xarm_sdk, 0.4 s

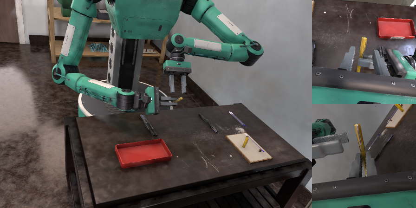R 472 39 113, 16 99 -1, 69 -12 -71, 9. L 474 44 171, 69 -12 -71, -17 -99 1, 39. Base. Camera 1274 -465 641, -76 40 -51, 37 91 17
right.set_servo_cartesian([471.6, 39.5, 112.5, -90.8, -44.7, -8.6])
right.set_gripper_position(70)
left.set_servo_cartesian([474.1, 44.2, 170.8, 179.4, -44.8, -9.2])
left.set_gripper_position(300)
base.move(0.0, 0.0, 0.0)

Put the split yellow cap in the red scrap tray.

right.set_gripper_position(1)
left.set_servo_cartesian([491.6, 43.8, 150.5, 179.1, -45.3, -8.9])
left.set_gripper_position(220)
base.move(0.0, -0.1, 0.0)
